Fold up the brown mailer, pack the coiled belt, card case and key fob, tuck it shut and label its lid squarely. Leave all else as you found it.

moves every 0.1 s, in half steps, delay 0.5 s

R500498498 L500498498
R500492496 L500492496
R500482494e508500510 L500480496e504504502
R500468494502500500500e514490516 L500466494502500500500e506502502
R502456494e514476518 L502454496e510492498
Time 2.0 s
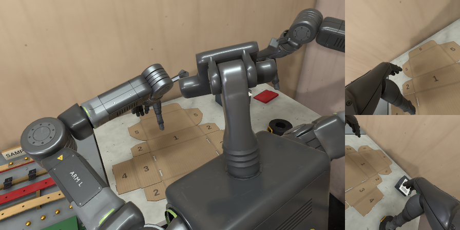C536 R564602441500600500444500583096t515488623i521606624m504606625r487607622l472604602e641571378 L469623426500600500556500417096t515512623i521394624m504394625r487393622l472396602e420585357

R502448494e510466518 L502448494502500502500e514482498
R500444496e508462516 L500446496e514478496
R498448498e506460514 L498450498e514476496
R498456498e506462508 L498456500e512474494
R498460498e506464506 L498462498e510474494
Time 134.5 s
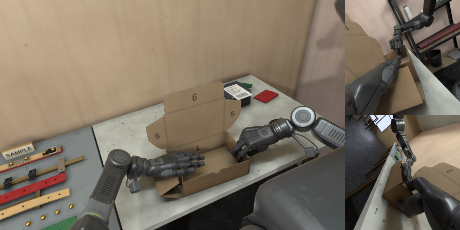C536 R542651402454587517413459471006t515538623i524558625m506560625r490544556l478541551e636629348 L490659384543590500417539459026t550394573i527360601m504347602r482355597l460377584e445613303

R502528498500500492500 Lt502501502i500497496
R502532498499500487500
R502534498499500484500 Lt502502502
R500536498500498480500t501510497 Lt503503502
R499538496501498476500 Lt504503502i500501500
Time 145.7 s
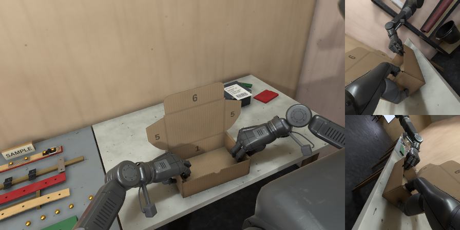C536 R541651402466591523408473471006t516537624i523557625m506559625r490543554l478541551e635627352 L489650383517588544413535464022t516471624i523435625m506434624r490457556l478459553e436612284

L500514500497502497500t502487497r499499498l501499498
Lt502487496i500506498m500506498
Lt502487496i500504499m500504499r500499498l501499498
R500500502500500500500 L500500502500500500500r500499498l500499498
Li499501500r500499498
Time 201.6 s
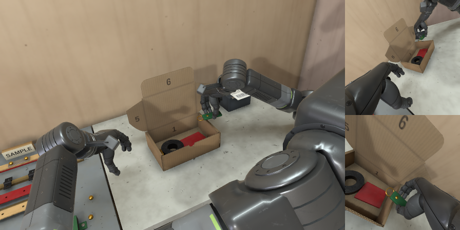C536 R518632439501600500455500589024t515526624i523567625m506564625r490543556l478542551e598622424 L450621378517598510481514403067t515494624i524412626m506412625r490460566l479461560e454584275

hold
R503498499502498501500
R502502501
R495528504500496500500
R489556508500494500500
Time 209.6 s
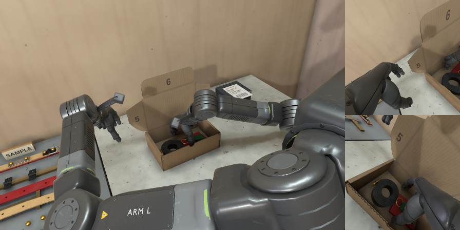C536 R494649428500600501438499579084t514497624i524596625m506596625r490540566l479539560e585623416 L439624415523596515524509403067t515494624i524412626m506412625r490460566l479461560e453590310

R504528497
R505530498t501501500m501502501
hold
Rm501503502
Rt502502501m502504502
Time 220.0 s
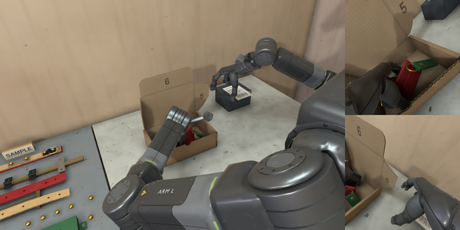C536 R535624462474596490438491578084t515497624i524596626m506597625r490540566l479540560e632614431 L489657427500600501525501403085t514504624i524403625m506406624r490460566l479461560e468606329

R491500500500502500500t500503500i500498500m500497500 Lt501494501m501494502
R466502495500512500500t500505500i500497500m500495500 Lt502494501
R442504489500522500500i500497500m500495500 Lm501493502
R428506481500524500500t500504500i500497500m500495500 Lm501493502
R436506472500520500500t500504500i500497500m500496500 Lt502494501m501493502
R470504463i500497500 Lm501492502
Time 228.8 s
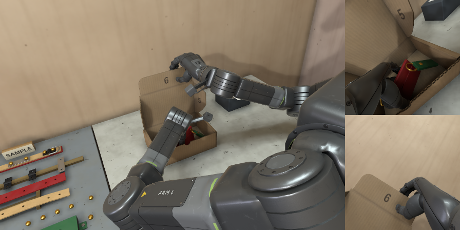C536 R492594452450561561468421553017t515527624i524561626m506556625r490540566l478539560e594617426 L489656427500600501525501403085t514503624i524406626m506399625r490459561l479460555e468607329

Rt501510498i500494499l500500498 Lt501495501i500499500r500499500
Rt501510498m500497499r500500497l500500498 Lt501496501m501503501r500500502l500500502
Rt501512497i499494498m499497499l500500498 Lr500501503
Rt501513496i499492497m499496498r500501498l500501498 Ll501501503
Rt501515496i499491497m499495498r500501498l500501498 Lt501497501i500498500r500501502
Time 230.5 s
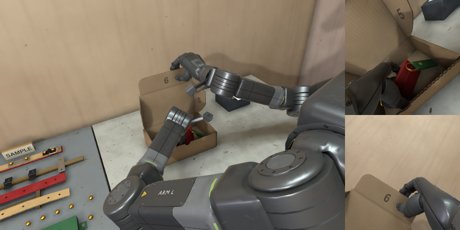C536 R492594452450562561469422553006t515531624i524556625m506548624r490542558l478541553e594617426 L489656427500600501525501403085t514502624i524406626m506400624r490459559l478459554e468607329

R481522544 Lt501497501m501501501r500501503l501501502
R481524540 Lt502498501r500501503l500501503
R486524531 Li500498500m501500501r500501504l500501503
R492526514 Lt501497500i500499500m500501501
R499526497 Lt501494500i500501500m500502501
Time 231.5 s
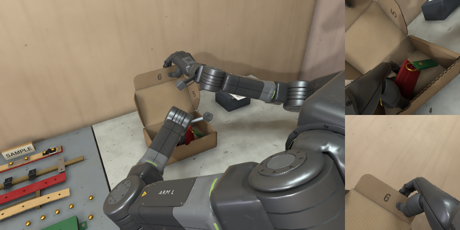C536 R485599469450562561469422554004t516533624i525556625m508548624r490543556l478541552e592614429 L489656427500600501525501403084t514502625i524405626m506401624r490459561l478460555e468607329

R509524475 Lr500500502l500501501
R505520487i498495498m498488494 Lt501498500i500499500m500500501l500501502
Lr500501503l501501503
Rm499490495 Lt501499500i500499500
Lr500501502
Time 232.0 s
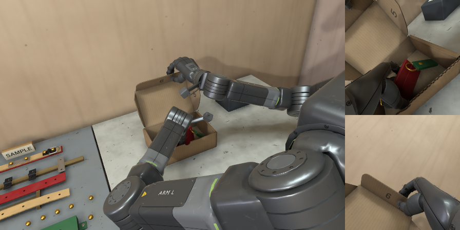C536 R488602462450561562469421553000t515537623i524551624m507549624r490543556l478541551e595617427 L489656427500600501525501403084t514502624i524406625m506401624r490459559l479459554e468607329

Rt503518493i499497499m498491496 Li500498500r500500502l500500501
R501512498t502508497i500499499m500496498 Ll500500501
R503512495496500498500t501499500i501500500m501500500 Lr500500501l500500501
R505512491496500495500t501499500i500501500m501501500 Ll500500501
R505512491t500498500i500502500m501502500
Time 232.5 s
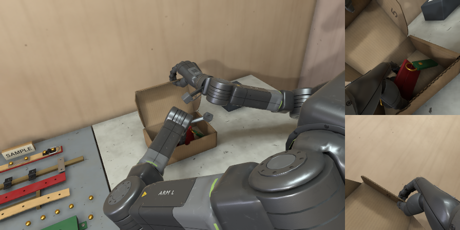C536 R489604459450560562469420552000t515536624i522550624m507549624r490543556l478541551e596619425 L489656427500600501525501403084t514503624i524406626m506401624r490459562l479461556e468607329

R504512493t500498500i500502500m501502500 Lr500500501
R502510492496498498500t500495500i500504500m500504500
R503510490t500491500i501511500m501514500r500500503l501498503
R503508490496498498500t500486501i500518500m499519500r500498506l501498505
R502508492497500496500t500488500i500521499m499523499r500499504l500499504
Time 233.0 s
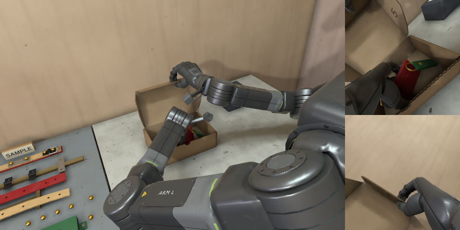C536 R490604458450561562468421553001t515535624i523551624m507551624r490543556l478541551e596619425 L489656427500600501525501403085t514503624i524404626m506401624r490459564l479461558e468607329

R503508490496500495500t500493500i499517499m497518499r500498505l500499505
R502512488492498493500t500498500i499510499r500498504
R503516486488498493500i500499501m499498501r500498504l501500504
R506518485486500492500i501494502m501493502r500500503l501500502
R507520483484500491500i501492501m501492501r500500503
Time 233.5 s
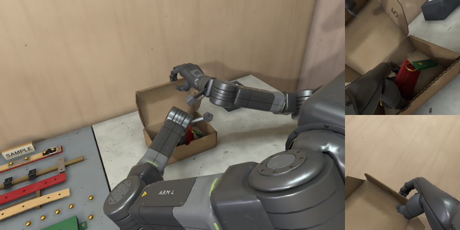C536 R491605455451563560467422554025t515526624i524566625m508565624r490542559l479540553e597620425 L489656427500600501525501403085t513503624i524404626m506401624r490459565l479461558e468607329

R506524485483500489500i500491500m501493500r500500501
R504524484482500488500i500492500m500493500
R503526486480500487500r500500499e492496502
R505528487476500485500i499495500m499492500e490496501
R504530488476500482500i500501500m500491499e488496501
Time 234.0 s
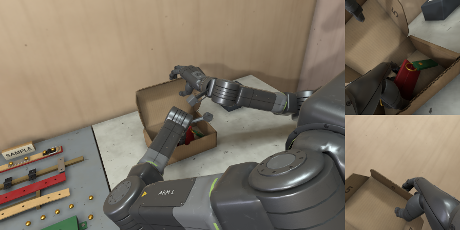C536 R493607451454569556463428559046t515519624i524581625m506580625r490540566l479539559e597621424 L489656427500600501525501403085t514503624i524404626m506401624r490459565l479461558e468607329

R503530490476500482500i500503500m499491499
R501520494482500488500m500494499
hold
Rm500499500
Rm500502501
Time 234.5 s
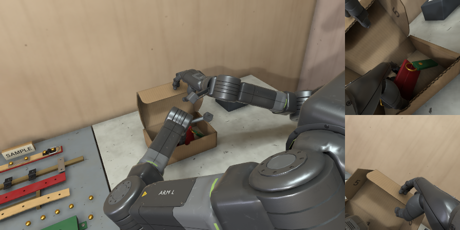C536 R495612447461580544457441568040t515519624i524571626m507578626r490540567l479539560e595620424 L489656427500600501525501403085t513503624i524404626m506401624r490459565l479461558e468607329

Rm500503501
Rm500504501
Rm500504501
Rm500505501
R502486496495500497500
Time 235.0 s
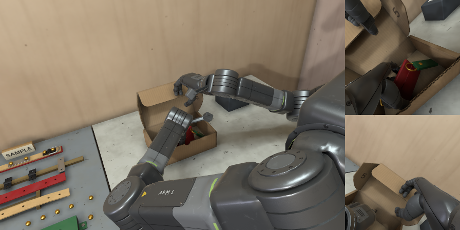C536 R496615445467588534453453575037t515519624i524574626m506569624r490540566l479539560e593620423 L489656427500600501525501403085t514503624i524404626m506401624r490459565l479461558e468607329

R504462488488500493500m500504501
R509444487483500489500m500503501
R515440490482498488500m500503501
R522440496482498488500
R528444504481498490500
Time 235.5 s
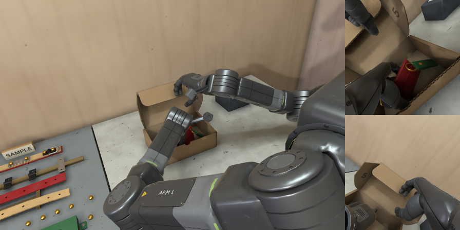C536 R496616445468588534453454575039t515519624i524574626m506572625r490540566l479539560e593620423 L489656427500600501525501403085t514503624i524404626m506401624r490459565l479461558e468607329

R537456511481494492500m500499500e498472524
R548472521481490494500m500498499
R557488533481486497500
R564500542480480498500
R567508543482478499500
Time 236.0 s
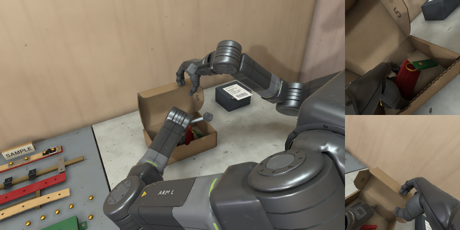C536 R501602441476595520448470580040t515520624i524574626m506576626r490540566l479539560e586614426 L489657427500600501525501403085t514503624i524404626m506402624r490459565l479461558e468607329

R567510543481478501500
R565510544479480500500
R565510544479480500500
R543506530487486500500
R518502512
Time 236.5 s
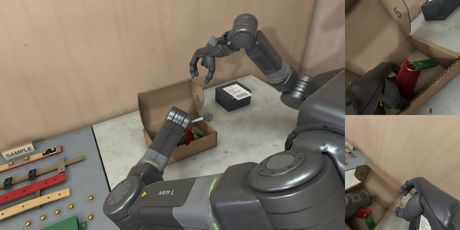C536 R515597447478598501438485577040t515519624i524574626m506574625r490540566l479539560e592611431 L489657427500600501525501403086t514503624i524404626m506402624r490459565l479461558e468607329

hold
R496500500500500500500
hold
hold
hold
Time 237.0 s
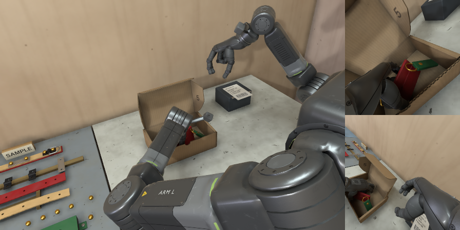C536 R530599456478596484426495567040t515519624i524574626m506574625r490540566l479539560e608612434 L489657427500600501525501403086t513503624i524404626m506402624r490459565l479461558e468607329

hold
R496502500
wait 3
L499526493
L499518493498502499500
L500512496
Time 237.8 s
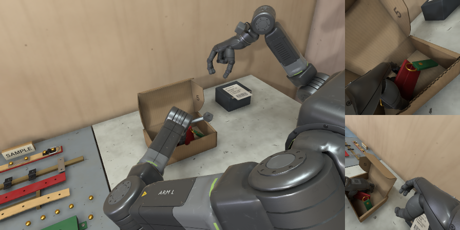C536 R530599456478596484426495567040t515519624i524574626m506574625r490540566l479539560e608612434 L489657427500600501525501403086t513503624i524404626m506402624r490459565l479461558e468607329

L502504496498502499500
L501496498
L503488499
L503480499t501500500
L503472499t501501500m501502500r500501501l500500501
L503472499
L501480498t500501500r500500501
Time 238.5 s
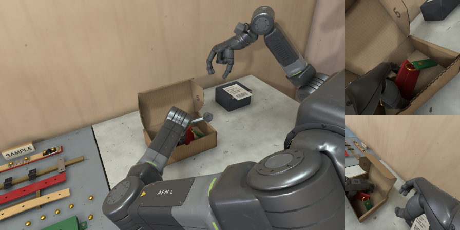C536 R529600456478596484426495567040t515519624i524574626m506574625r490540566l479539560e608613434 L489656427500600501523501403085t514502624i524404626m505401625r490459565l479461558e468607329

Lm500501500e496490503
hold
hold
R502498496 L502494496
R503496495 L503486495500498500500
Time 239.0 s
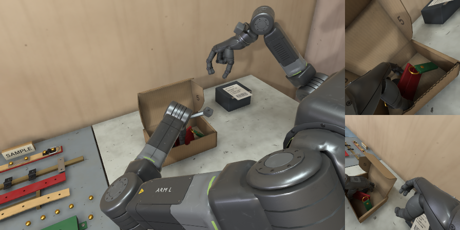C536 R529599456478596484426495567040t515519624i524574626m506574625r490540566l479539560e608613434 L490651428500600500523500403085t515503624i524404626m507403625r490460566l478461559e467605329

R503496495 L504478497
L504478497
L503484499
hold
hold
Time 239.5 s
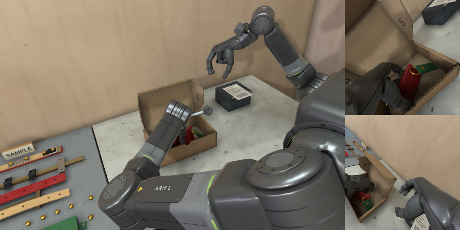C536 R529599456478596484426495567040t515519624i524574626m506574625r490540566l479539560e608612434 L489650427500600500524500403085t515503624i524404626m507403625r490460566l478461559e466604329

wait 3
R503496495 L501496494
hold
R503496495
hold
hold
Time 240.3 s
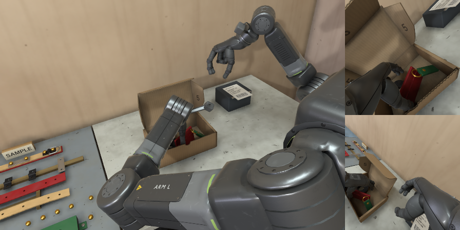C536 R530599456478596484426495567040t515519624i524574626m506574625r490540566l479539560e608612434 L490647427500600500524500403084t515503624i524404626m506403625r490460566l478461559e466603330

L502498496500498500500
L504496497500490500500t500494500i500505500m500506500
L506496497500484500500t500488500i500511500m500512500
L507496495500480500500t500488500i500511500m500512500
L507496495500478500500t500489500i500511500m500512500
L506496497500478500500t500489500i500511500m500512500
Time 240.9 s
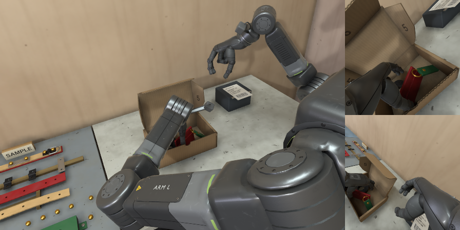C536 R530599455478596484426495567040t515519624i524574626m506574625r490540566l479539560e608612434 L490647427500600500524500403084t515503624i524404626m506403625r490460566l478461559e466603330

L508496498500478500500t500490500i500511500m500512500
L506498497500478500500t500491500i500510500m500505500
L506498497500480500500t500498500m500505500
L506498497498480499500t500497500m500503500
L506496497498480499500t500501500m500501500
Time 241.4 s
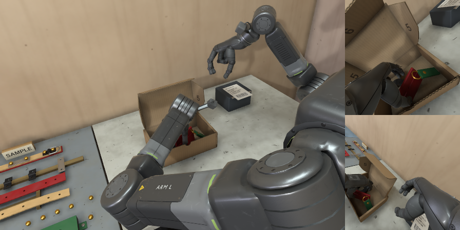C536 R530599455478596484426495567040t515519624i524574626m506574625r490540566l479539560e608612434 L491646426500600500537500407059t515490625i524416626m506416625r490460566l478461559e467604331

L504498497498482499500t500491499i500505499m500504499r500500499
L504498497498482499500t500498500i500501500m500501500r499500500
L504500497498482499500t500494499i500503499m500503499
L504498497498482499500t500501500i500498500m500499500r500500501e510498515
L504498497498482499500
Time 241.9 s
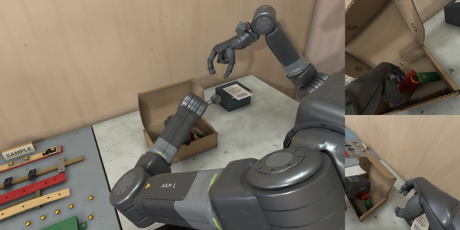C536 R530599455478596484426495567040t515519624i524574626m506574625r490540566l479539560e608612434 L493646426501600500554499416036t515480625i524429626m506429625r490460566l478461559e471606334

L504498497498480499500
L505500496497480496500
L504498497497482496500
L501498498498490499500
L501498498
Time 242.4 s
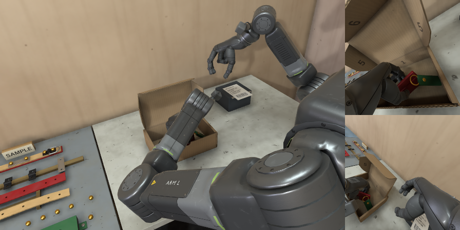C536 R530599455478596484426495567040t515519624i524574626m506574625r490540566l479539560e608612434 L494646426502600498567497426028t515474624i524432625m506431625r490460566l478461559e474607338

hold
hold
Lt500496500i500504500m500504500
hold
Lt500496500i500504500m500504500
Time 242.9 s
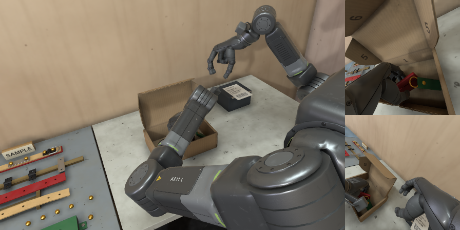C536 R530599455478596484426495567040t515519624i524574626m506574625r490540566l479539560e609612434 L495646426504600497578494437031t515476624i524431625m506430625r490460566l478461559e477608341

Lt500496500i500504500m500504500
Li500504500m500504500
Lt500497500i500504500m500504500
Lt500497500i500505500m500504500
Lt500497500i500505500m500504500
Lt500496500i500505500m500504500
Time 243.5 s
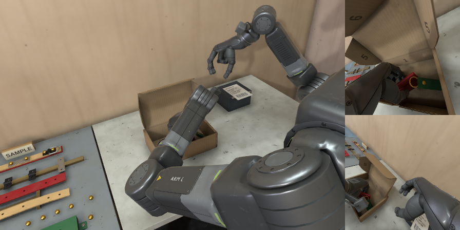C536 R530599455478596484426495567040t515519624i524574626m506574625r490540566l479539560e609612434 L495646426504600497578495437023t515472624i524435625m506434625r490460566l478461559e477608341

Lt500496500i500505500m500504500
Lt500498500i500505500m500504500
Lt500501500i500500499m500504500
Li500499499m500505500
Lt500497500i499502500m499500500
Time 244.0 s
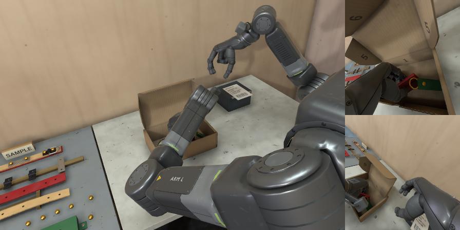C536 R530599455478596484426495567040t515519624i524574626m506574625r490540566l479539560e609612434 L495646426504600497578495437011t515467624i524442625m506440625r490460566l478461559e477608341

Lt500491498i499505500m500501499r500500499
Lt501486496i499508498m500503498r500500497l501500497
Lt501485495i499508497m500506497
Lr500500497
Li498508497m499506497r500500497l501499498
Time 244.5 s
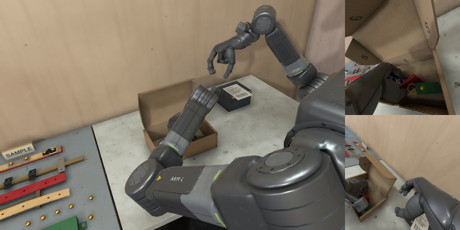C536 R530599455478596484426495567040t515519624i524574626m506574625r490540566l479539560e609612434 L495646426504600497578495437009t515468625i524443625m506446626r490460566l478461559e477608341

Lr500500497l501499498
Lr500500497l500500498
Lr500500497l500500498
hold
Lr500499497l500499498
hold
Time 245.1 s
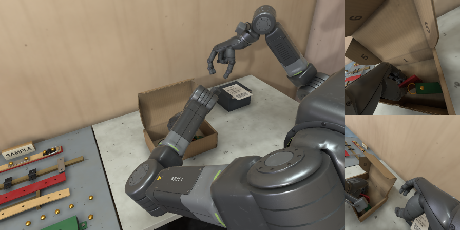C536 R530599455478596484426495567040t515519624i524574626m506574625r490540566l479539560e609612434 L495646426504600497578495437005t515465624i524446626m506445625r490460563l479460556e477608341

hold
Lr499499499l500499499
hold
hold
Lr500499499
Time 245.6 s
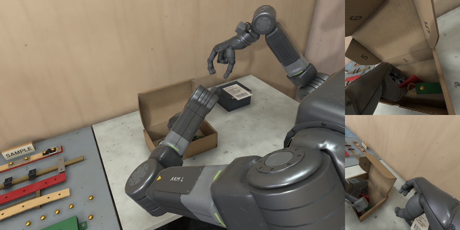C536 R530599455478596484426495567040t515519624i524574626m506574625r490540566l479539560e609612434 L495646426504600497578495437005t515465624i524446626m506445625r490460559l479460553e477608341

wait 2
L499488497502500501500
L500480500503500504500
L500476500504500505500
L500476500
L498476499503500504500
L499476502504500505500
L500482504506502506500
L500488509506504506500
